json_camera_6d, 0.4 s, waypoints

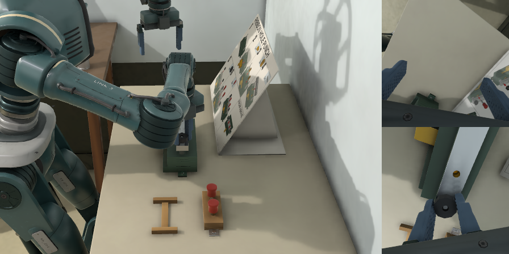R -24 27 1447, 0 85 52, 84 -29 47, 30. L -95 -247 1718, -1 86 52, 93 -19 32, 110. Base. Camera 1673, 0 -85 -52
{"right": {"position": [-0.024, 0.027, 1.447], "rotation": [-0.548, -0.433, 0.716, 0.836, -0.286, 0.468], "gripper": 0.030}, "left": {"position": [-0.095, -0.247, 1.718], "rotation": [-0.373, -0.482, 0.793, 0.928, -0.188, 0.322], "gripper": 0.110}, "base": [0.000, 0.000, 0.000]}

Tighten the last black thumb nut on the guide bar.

{"right": {"position": [-0.024, 0.027, 1.447], "rotation": [-0.552, -0.431, 0.714, 0.834, -0.288, 0.471], "gripper": 0.045}, "left": {"position": [-0.094, -0.247, 1.719], "rotation": [-0.373, -0.482, 0.793, 0.928, -0.187, 0.322], "gripper": 0.110}, "base": [0.000, 0.000, 0.000]}
